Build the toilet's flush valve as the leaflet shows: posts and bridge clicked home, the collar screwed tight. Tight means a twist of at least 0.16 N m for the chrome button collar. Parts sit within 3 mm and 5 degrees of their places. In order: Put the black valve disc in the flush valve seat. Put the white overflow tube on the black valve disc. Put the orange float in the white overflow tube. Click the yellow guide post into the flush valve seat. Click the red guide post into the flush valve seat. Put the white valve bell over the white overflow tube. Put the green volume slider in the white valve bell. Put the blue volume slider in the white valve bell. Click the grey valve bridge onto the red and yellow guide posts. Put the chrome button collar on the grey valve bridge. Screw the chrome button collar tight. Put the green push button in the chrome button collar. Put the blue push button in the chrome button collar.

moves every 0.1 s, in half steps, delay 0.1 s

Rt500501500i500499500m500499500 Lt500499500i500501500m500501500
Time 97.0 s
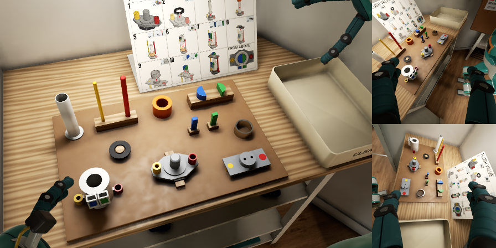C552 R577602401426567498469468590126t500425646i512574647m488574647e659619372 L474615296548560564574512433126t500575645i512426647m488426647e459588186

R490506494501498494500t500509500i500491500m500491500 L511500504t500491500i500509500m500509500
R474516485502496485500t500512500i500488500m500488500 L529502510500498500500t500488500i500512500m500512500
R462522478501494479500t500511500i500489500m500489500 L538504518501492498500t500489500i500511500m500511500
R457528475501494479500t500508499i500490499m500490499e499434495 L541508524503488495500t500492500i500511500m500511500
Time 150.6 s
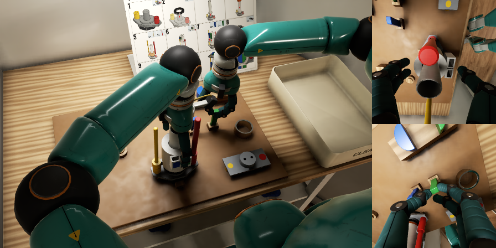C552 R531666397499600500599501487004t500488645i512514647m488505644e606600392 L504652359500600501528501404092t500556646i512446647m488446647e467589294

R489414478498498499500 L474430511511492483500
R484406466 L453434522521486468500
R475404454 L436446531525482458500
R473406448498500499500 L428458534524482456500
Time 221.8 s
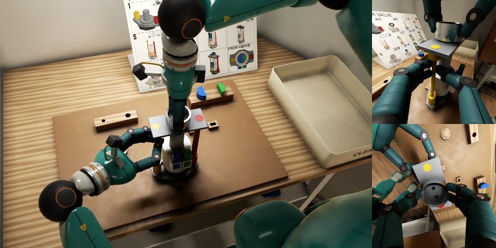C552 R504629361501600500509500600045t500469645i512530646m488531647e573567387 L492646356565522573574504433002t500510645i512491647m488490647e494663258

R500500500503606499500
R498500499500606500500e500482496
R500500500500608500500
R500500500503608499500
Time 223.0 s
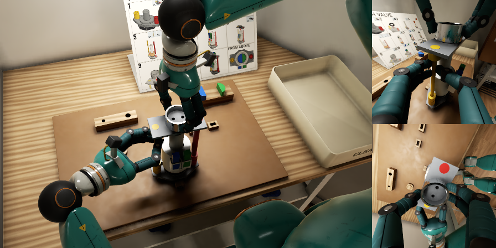C552 R503629361501600500558500419045t500469645i512531646m488531647e573559384 L491646356565522573574504433002t500510645i512491647m488490647e494663258

R501500498500606500500
R501500498500606500500
R500500500500608500500
R500500500500608500500
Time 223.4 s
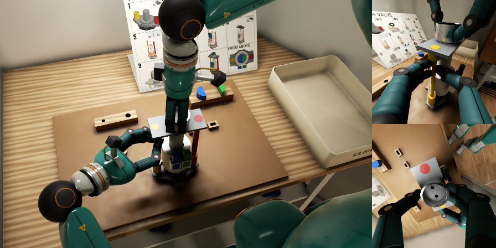C552 R504629361501600500482500402045t500469645i512530646m488531647e573555382 L491646356565522573574504433002t500510645i512491647m488490647e494663258

R500500500501600498500
R498500499500562500500e497484492
hold
R500498500
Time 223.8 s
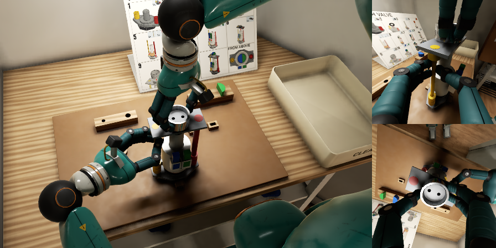C552 R504630361501600500424501435045t500469646i512530646m488531646e572551381 L491646356565522573574504433002t500510645i512491647m488490647e494663258

hold
Rt500509498i500494499m500493499
R500500500500500500500t500503500i500498500m500498500
Rt500499500i500501500m500501500
Rt500498500i500502500m500502500
Rt500497500i500504500m500503500
Rt500496500i500505500m500505500
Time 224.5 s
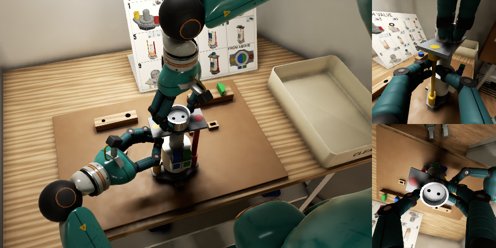C552 R504629361501600500424501436048t500467646i512531647m488532647e573551381 L492646356565522573574504433002t500510645i512491647m488490647e494663258

Rt500494500i500505500
R500500500t500496500
hold
hold
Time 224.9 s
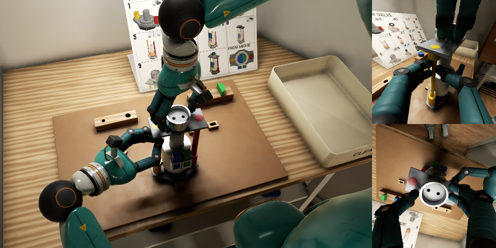C552 R504629361501600500424501435058t500461646i512537647m488537647e573551381 L492646356565522573574504433002t500510645i512491647m488490647e494663258

hold
R500498500
R500498500500498500500
R500498500500488500500
R500498500500472500500
R500500500500442500500
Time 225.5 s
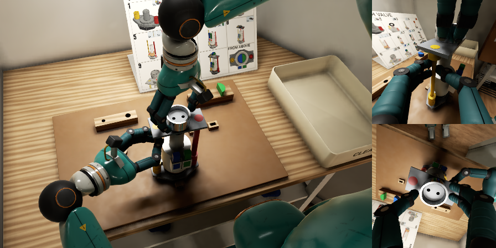C552 R504629361501600500426501432059t500461646i512537647m488537647e572551381 L492646356565522573574504433002t500510645i512491647m488490647e494663258

R501500503500412500500
R499500502497398501500
R500500500497396501500
R498500499500396500500e500512504
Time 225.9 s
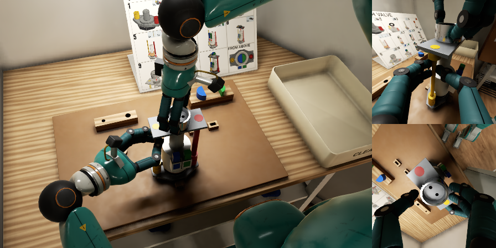C552 R504629361501600500476500403059t500461646i512537647m488537647e573555382 L492646356565522573574504433002t500510645i512491647m488490647e494663258

R498500499500396500500
R499500497500396500500
R500502500498396499500
R500500500497396501500
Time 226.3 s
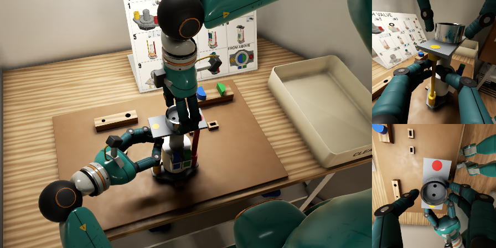C552 R503629361501600500552500414059t500461646i512537647m488537647e573558384 L492646356565522573574504433002t500510645i512491647m488490647e494663258

R500500500499398502500e500510504
R501500498500396500500
R501500498498396499500
R500500500497396501500
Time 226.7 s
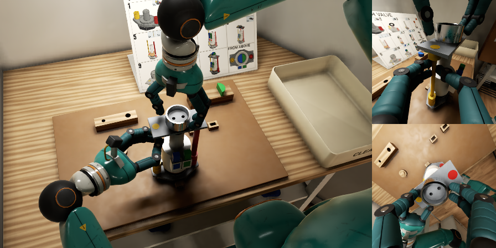C552 R503629361501600500597499476059t500461646i512537647m488537647e573561385 L492646356565522573574504433002t500510645i512491647m488490647e494663258

R500500500499396502500e501510503
R501500498499396502500
R501500498498396499500
R500502500498396499500
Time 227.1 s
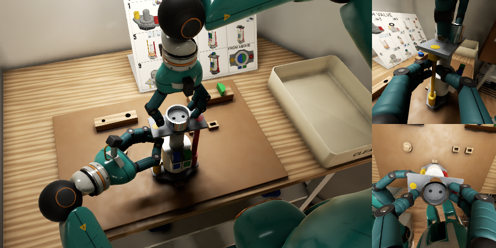C552 R503629361501600500585499552059t500461646i512537647m488537647e573564386 L492646356565522573574504433002t500510645i512491647m488490647e494663258

R500500500499396502500
R503500499499398502500e501506503
R503498499500398500500
R502500501500396500500
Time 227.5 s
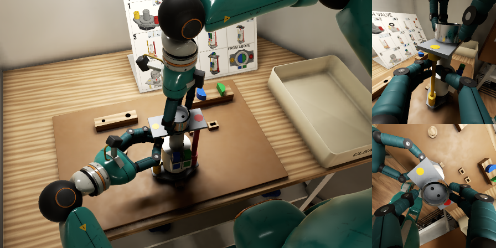C552 R503629361501600500523500597059t500461646i512537647m488537647e573567387 L492646356565522573574504433002t500510645i512491647m488490647e494663258

R500500500498396499500
R500500500498396499500
R500500500498404499500e501506503
R502500501500440500500
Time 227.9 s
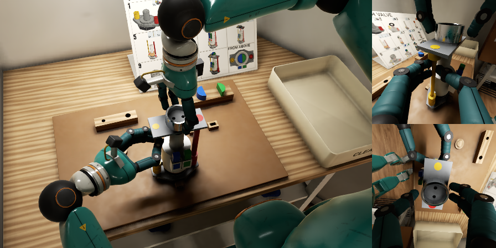C552 R504629361501600500447500585059t500461646i512537647m488537647e573570388 L492646356565522573574504433002t500510645i512491647m488490647e494663258

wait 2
R500500500500500500500
hold
Rt500504500i500496500m500496500
R500502500t500505500i500495500m500495500
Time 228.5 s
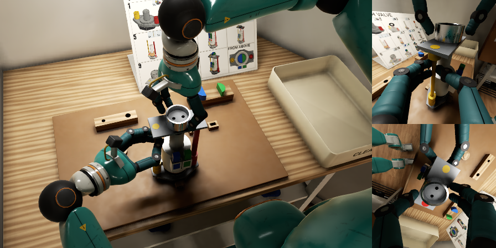C552 R504629361501600501427500568059t500461646i512537647m488537647e573570388 L492646356565522573574504433002t500510645i512491647m488490647e494663258

R498502499499500502500t500505500i500495500m500495500
Rt500505500i500495500m500495500
R500500500t500506500i500495500m500495500
Rt500506500i500495500m500499500
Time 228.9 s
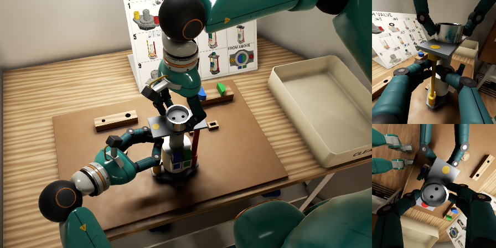C552 R504629361500600500427500568049t500466646i512532647m488532647e573571388 L492646356565522573574504433002t500510645i512491647m488490647e494663258

R501500498500504500500t500501500i500499500
R501500498500518500500t500506498i500496499m500495499
R500500500500536500500t500511497i500492498m500490498
R500502500500566500500t500515496i500489497m500487497
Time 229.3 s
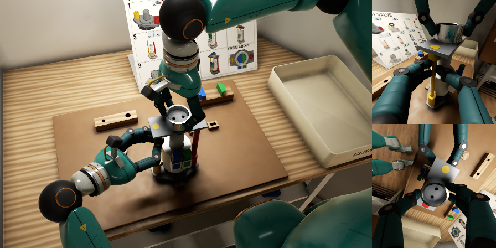C552 R504629361500600500431500572046t500468646i512531647m488532647e573570388 L492646356565522573574504433002t500510645i512491647m488490647e494663258

R500500500501590498500t500514496
R500500500501600498500i500489498
R498500499500602500500e500484496
R500500500500602500500
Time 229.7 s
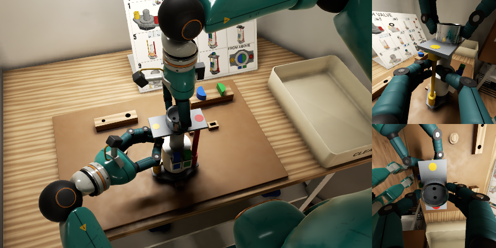C552 R503630361501600500485500599044t500469645i512530646m488531647e573569387 L492646356565522573574504433002t500510645i512491647m488490647e494663258

R500500500500602500500
R500500500501602498500
R500500500501604498500
R498500499502604501500e500484496
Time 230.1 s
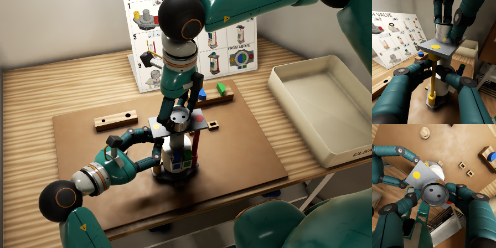C552 R503630361501600500558500581044t500470645i512530647m488531647e573567387 L492646356565522573574504433002t500510645i512491647m488490647e494663258

R500500500502602501500
R500500500500602500500
R500500500500604500500
R500500500501602498500e498482493
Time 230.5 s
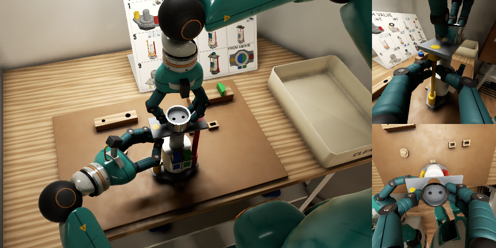C552 R503630361500600500599500517044t500470645i512530647m488531647e573564386 L492646356565522573574504433002t500510645i512491647m488490647e494663258

R500500500501602498500
R500500500500604500500
R500500500500604500500
R501500498501602498500
